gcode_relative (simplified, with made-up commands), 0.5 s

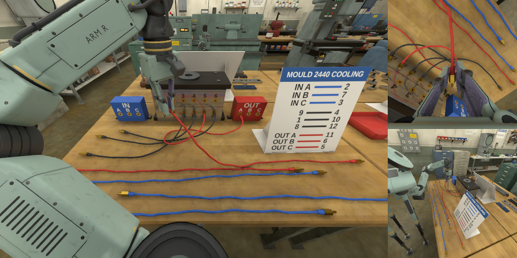R 595 -28 193, -1 0 -100, -46 89 1, 14. Base. Head -14 41. Camera 238 -21 405, 73 -19 -66, -25 -97 0

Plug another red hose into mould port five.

G91 G1 X27.5 Y-70.8 Z-18.3 A-0.2 B-0.4 C-19.8 S0.1
